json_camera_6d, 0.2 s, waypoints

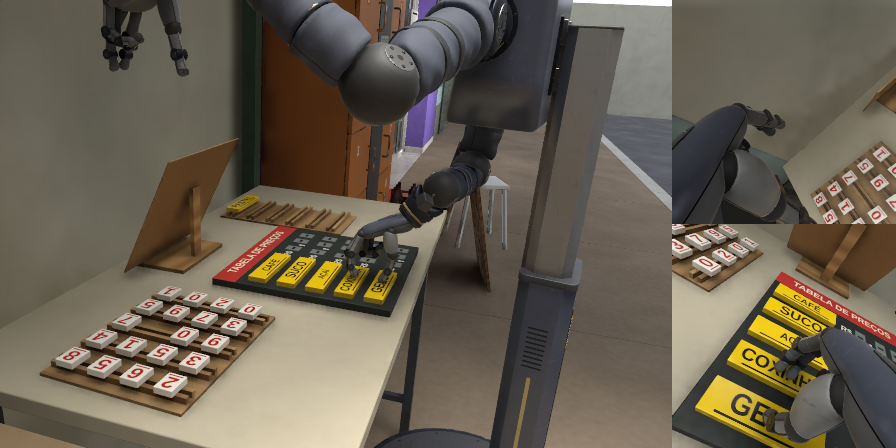R 66 100 1121, -19 97 12, -95 -22 22, 41, tips 14 19 125, 24 75 126, 6 76 125, -10 40 65, -22 39 59. L -264 -226 787, -6 95 32, 89 19 -40, 96, tips 15 12 123, 24 -105 124, 6 -106 125, -11 -41 83, -22 -42 88. Base. Camera 1344, 6 -95 -32
{"right": {"position": [0.066, 0.100, 1.121], "rotation": [-0.237, 0.069, -0.969, -0.952, -0.216, 0.217], "gripper": 0.041, "thumb": [0.014, 0.019, 0.125], "index": [0.024, 0.075, 0.126], "middle": [0.006, 0.076, 0.125], "ring": [-0.010, 0.040, 0.065], "little": [-0.022, 0.039, 0.059]}, "left": {"position": [-0.264, -0.226, 0.787], "rotation": [0.443, -0.259, 0.858, 0.894, 0.191, -0.405], "gripper": 0.096, "thumb": [0.015, 0.012, 0.123], "index": [0.024, -0.105, 0.124], "middle": [0.006, -0.106, 0.125], "ring": [-0.011, -0.041, 0.083], "little": [-0.022, -0.042, 0.088]}, "base": [0.000, 0.000, 0.000]}

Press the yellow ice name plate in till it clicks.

{"right": {"position": [0.065, 0.116, 1.128], "rotation": [-0.242, 0.082, -0.967, -0.947, -0.235, 0.217], "gripper": 0.045, "thumb": [0.017, 0.016, 0.125], "index": [0.024, 0.075, 0.126], "middle": [0.006, 0.076, 0.125], "ring": [-0.010, 0.040, 0.065], "little": [-0.021, 0.039, 0.060]}, "left": {"position": [-0.267, -0.224, 0.786], "rotation": [0.444, -0.261, 0.857, 0.894, 0.190, -0.405], "gripper": 0.096, "thumb": [0.015, 0.012, 0.123], "index": [0.024, -0.106, 0.124], "middle": [0.005, -0.106, 0.125], "ring": [-0.010, -0.040, 0.067], "little": [-0.021, -0.039, 0.062]}, "base": [0.000, 0.000, 0.000]}
